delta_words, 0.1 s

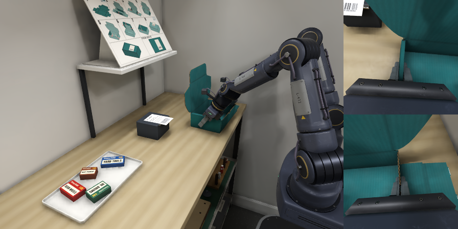R 252 505 1170, -51 81 29, 50 0 87, 2. L 139 499 977, -48 83 28, 49 -1 87, 10. Base. Camera 528, -1 42 91, 100 1 0

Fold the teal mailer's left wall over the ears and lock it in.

R down 6 tipaway 0 close 2 L down 3 away 1 tipaway 0 close 2 B500500500
